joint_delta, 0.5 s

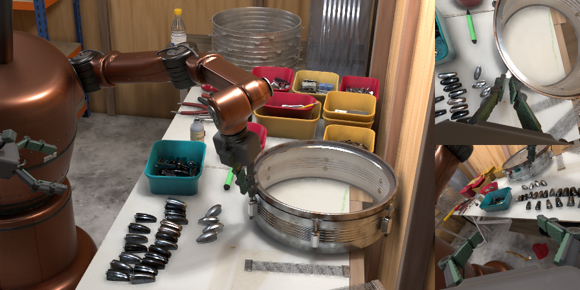R joints 60 57 -16 124 -79 64 -4, 534 -6 148, 8 87 -48, 95 -22 -23, 138. L joints 123 53 -94 37 -89 106 115, 831 360 122, -11 32 -94, 95 31 -1, 12. Torso joints 64. Camera 1869 -444 941, -73 50 -47, 56 83 0

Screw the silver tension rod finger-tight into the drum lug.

R500499500500500500499500 L503520501547492485480488
